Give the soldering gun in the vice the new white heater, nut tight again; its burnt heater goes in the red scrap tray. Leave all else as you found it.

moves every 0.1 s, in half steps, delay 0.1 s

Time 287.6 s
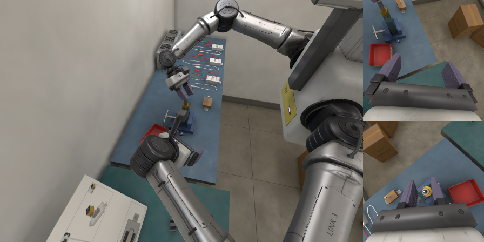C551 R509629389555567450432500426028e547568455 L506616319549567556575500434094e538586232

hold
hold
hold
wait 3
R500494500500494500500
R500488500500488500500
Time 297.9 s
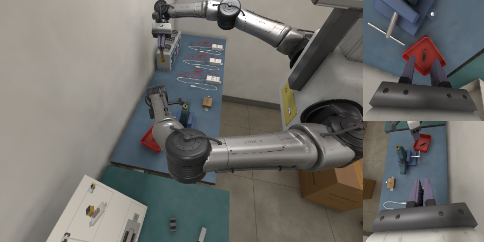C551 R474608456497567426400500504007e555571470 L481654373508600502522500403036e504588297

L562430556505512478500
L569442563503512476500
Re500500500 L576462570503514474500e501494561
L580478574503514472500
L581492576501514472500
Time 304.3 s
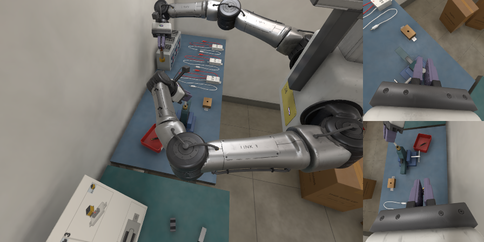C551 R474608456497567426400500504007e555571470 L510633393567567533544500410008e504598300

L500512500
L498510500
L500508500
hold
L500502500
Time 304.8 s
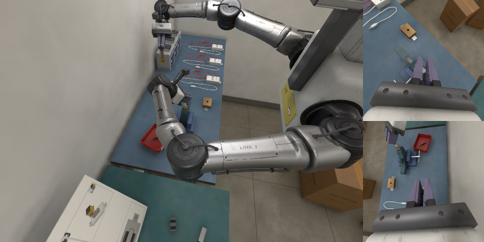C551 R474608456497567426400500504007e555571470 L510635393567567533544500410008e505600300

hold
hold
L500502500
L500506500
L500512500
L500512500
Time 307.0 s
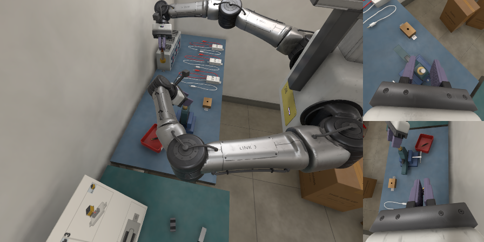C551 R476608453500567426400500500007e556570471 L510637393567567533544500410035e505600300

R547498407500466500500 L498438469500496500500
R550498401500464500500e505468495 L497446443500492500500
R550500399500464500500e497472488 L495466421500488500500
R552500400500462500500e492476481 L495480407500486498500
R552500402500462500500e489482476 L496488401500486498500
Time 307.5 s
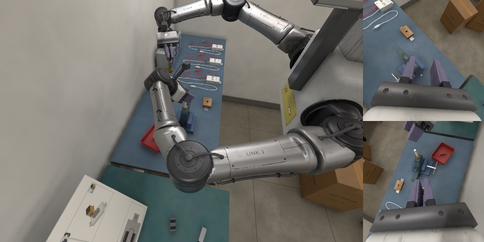C551 R488608429522567429405500470007e558562472 L509623383564567537549501413035e505593288

R550498403500464500500e482486470 L496490401500486500500
R550498403498464500500e480488465 L494490401500484500500
R550500403498464500500e475488457 L494488401500484500500
R548502405500462500500 L494488403498486500500
R545508411500466498500 L494490403498486500500
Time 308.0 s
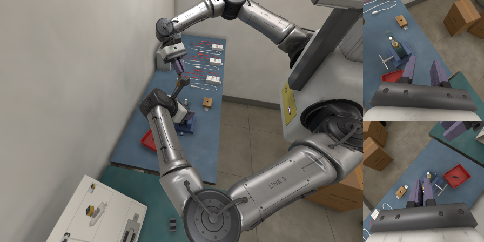C551 R502608403544567441420500440007e554558463 L508620356558567546561501421035e515591260

R531528439500478500500 L494490403500486498500
R515546472500490500500 L494490401500486498500
R505544495 L495490405500486500500
R500534500500498500500e493516495 L494490413500486500500
R498522500e495506493 L496492433500490500500
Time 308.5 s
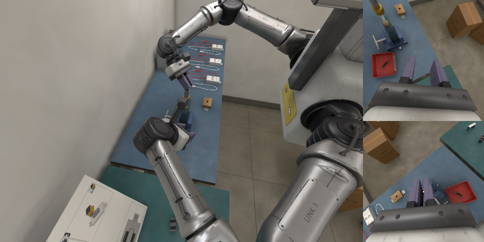C551 R509616389555567450432500426007e549561456 L506617329552567553572500430035e531589239

R498514500 L497494457500494500500
L498498482
hold
R500500502
hold
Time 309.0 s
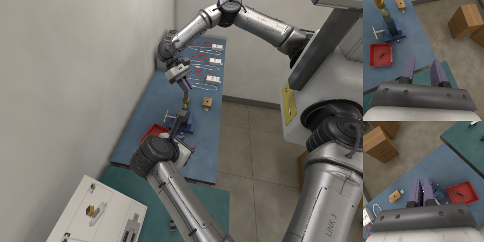C551 R509619389555567450433500426007e548562455 L506616319549567556575500434035e538588232

hold
R500502500
R500506500
R500512500
R500512500
R498510500
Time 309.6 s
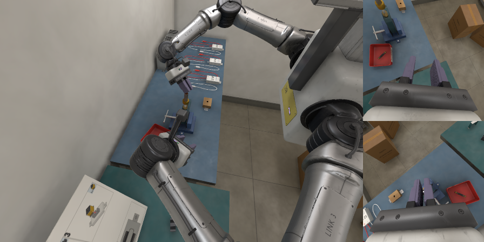C551 R509621389555567450433500426007e548563456 L506616319549567556575500434035e538588233

R498508500
hold
hold
hold
hold
R500504500
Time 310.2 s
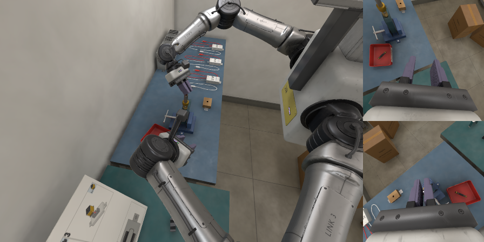C551 R509623389555567450433500426007e548565455 L506616319549567556575500434035e538588233

R500510500
R500514500
R500516500
R500518502
R500520502
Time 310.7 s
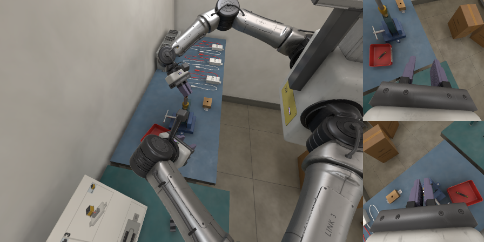C551 R509626389555567450433500426007e547566455 L506616319549567556575500434035e538588233

R500516500
R500512498500500500539
hold
hold
hold
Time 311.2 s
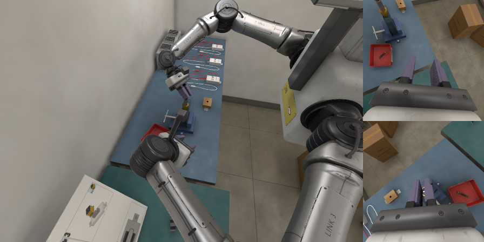C551 R509629389555567450433500426009e547569455 L506616319549567556575500434035e538588233

hold
hold
hold
hold
hold
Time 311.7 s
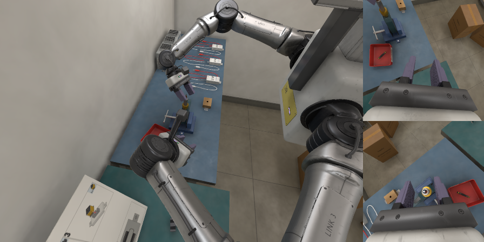C551 R509629389555567450433500426046e547569455 L506616319549567556575500434035e538588233

R500506502500498500500
R500516502500494500500
R502530500500490500500e490516485
R502542500500486500500e487524478
R502548500500484500500e485532476
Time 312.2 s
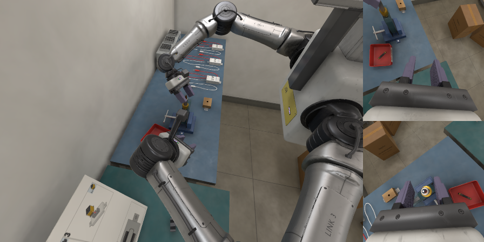C551 R509633390558567453437500422046e546571454 L506616319549567556575500434035e538588233

R502546502500484500500e487534478
R502534500500486500500e492524483
R500522502500492500500e493514487
R500512500500496500500
R500504500
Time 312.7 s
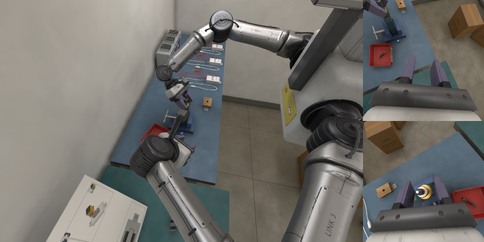C551 R510642390563567460446500416046e543578449 L506616319549567556575500434035e538588233

hold
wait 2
R500500500500500500460
R500500500500500500460
R500500500500500500460
R500500500500500500460
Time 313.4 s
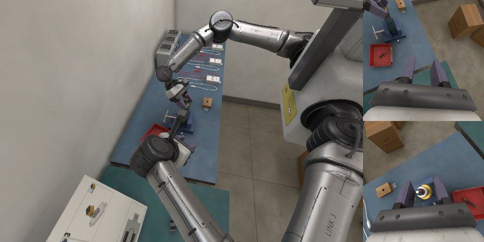C551 R510643390563567460446500416040e543578449 L506616319549567556575500434035e538588233

R500500500500500500464
hold
R500500500500512500500
R498500498500532500500
R497500496500558500500
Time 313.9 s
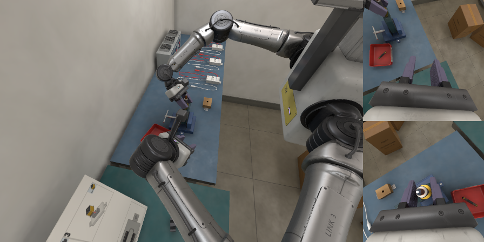C551 R509643390560567456441500419031e543578450 L506616319549567556575500434035e538588233

R493500495500584500500e537478577
R491500495500598500500e549464582
R490500497500604498500e550458572
R490500499500604498500
R490500501500604498500
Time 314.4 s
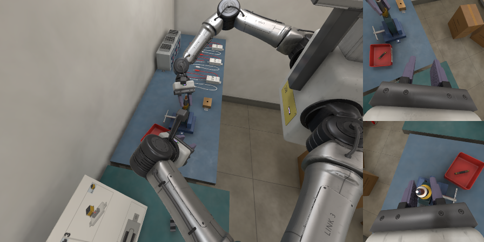C551 R507643388509567426401499487030e553571468 L506616319549567556575500434035e538588233

R490500501500604498500
R490500503500604498500
R491500505498604498500e483432440
R493500507498604498500e476458435
R495500507498604500500e471504454
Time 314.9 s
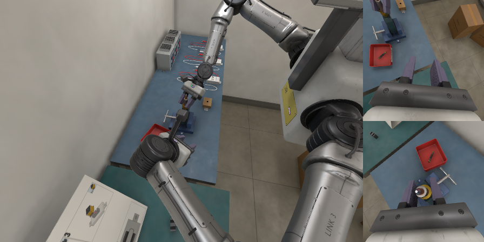C551 R504643389444566450433500574030e556554464 L506616319549567556575500434035e538588233

R497500510498604500500e467548472
R499500510498604498500e461552457
R501500510498602498500
R503500510498604500500
R505500511498604500500
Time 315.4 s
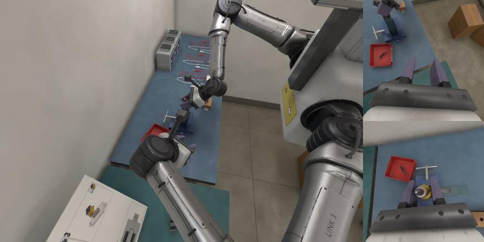C551 R503643392427567516522500598030e547561450 L506616319549567556575500434035e538588233

R507500509498604500500
R509500507500604500500e477532427
R511500505500604500500e482532433
R512502503500604502500e487532444
R512502501500604502500e490526448
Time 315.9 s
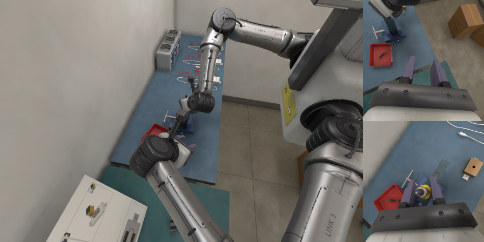C551 R505643395472567569593500538030e539570432 L506616319549567556575500434035e538588233

R514502500500604500500e494514453
R512502497500604500500e494522465
R513502495500602502500e495534487
R511502493500602502500e497542506
R509502491500602500500e498542516
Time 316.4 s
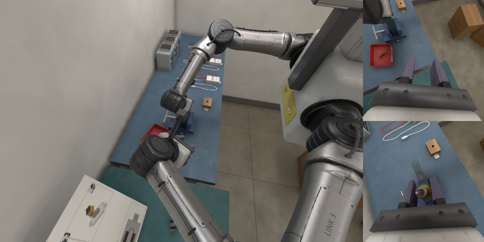C551 R509643394541567562584500445030e538577422 L506616319549567556575500434035e538588233

R507502489500602500500e502534532 Le500490498
R505502489500604500500e504530549
R503502488500604500500e508520565
R501502488500602500500e518514585
R499502488500602500500e524516600
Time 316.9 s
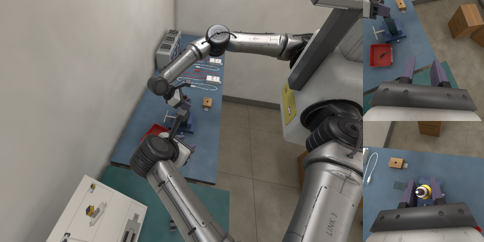C551 R510643392574567503504500400030e538585433 L506616319549567556575500434035e538587232

R497502488500604500500
R495502491500592500500e538516603
R495502493500572500500e536516583
R497502496502546500500
R498500498502520500500
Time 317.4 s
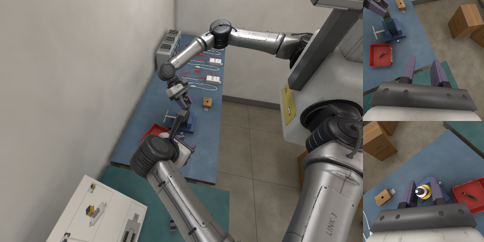C551 R509643389554566448431500428030e547589458 L506616319549567556575500434035e538587232

hold
hold
hold
R500500500500500500516
hold
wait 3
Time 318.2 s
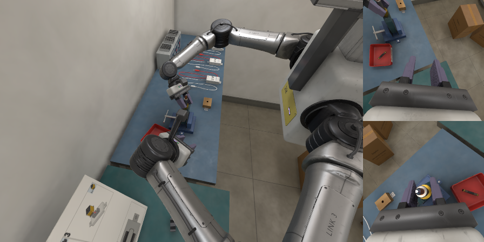C551 R509643389551566446427500431030e548590461 L506616319549567556575500434035e538587232

hold
hold
hold
R502500502500488500500
R504500502500466500500
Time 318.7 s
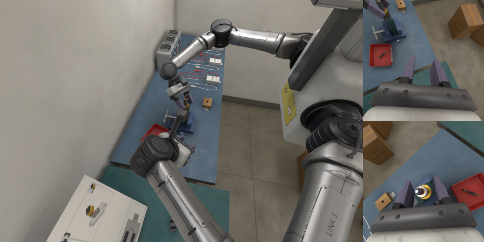C551 R509643389551567446427500431046e548589461 L506616319549567556575500434035e538587232

R503500504500438502500
R503500506500410502500e459502402
R503500508502394500500
R503500510502390500500e467484389
R501500510500390500500e476458396
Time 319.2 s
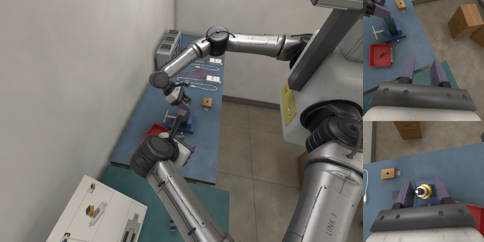C551 R510643391574567494492500400046e541590442 L506616319549567556575500434035e538587232

R497498512500388500500e485444408
R492498513502388500500e494450433
R493500511502388500500e497460457
R493498509502390500500e501454476
R489500507500390500500e505446491
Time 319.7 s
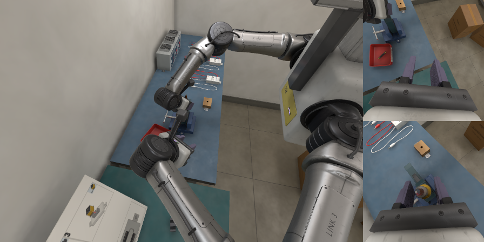C551 R509643394544567560581500441046e537579422 L506616319549567556575500434035e538587233

R487500505500390500500e507446505
R488500501500390500500e508454519
R488500499500392500500
R488498497500392500500
R489498495500390500500
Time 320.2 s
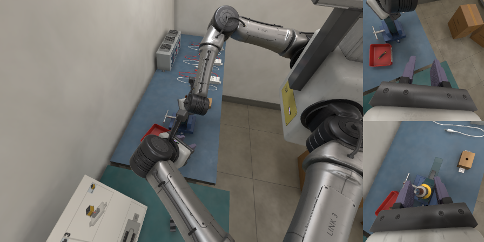C551 R506643395472567569593500538046e539566424 L506616319549567556575500434035e538587232

R491500491500390500500
R493500491500392500500e525454559
R493500489498390500500e531450562
R495500487498390500500e535462575
R499500488500392500500
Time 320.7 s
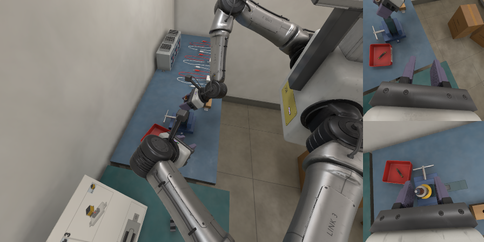C551 R504643392427567512516500599046e545553439 L506616319549567556575500434035e538587232

R501500488500392500500
R503498488498390500500
R503498490498390500500
R505500495498392500500
R506500497498396500500
